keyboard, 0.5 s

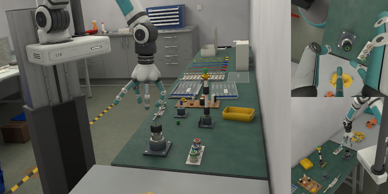R -29 353 1031, -8 100 -1, 62 4 -78, 64, tips 0 -40 147, 113 -37 129, 23 32 147, -23 32 147, -113 -37 129. Base. Camera 553, -3 31 95, 100 9 0

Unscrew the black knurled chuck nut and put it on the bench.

> d26 f5 w2 e12 l4
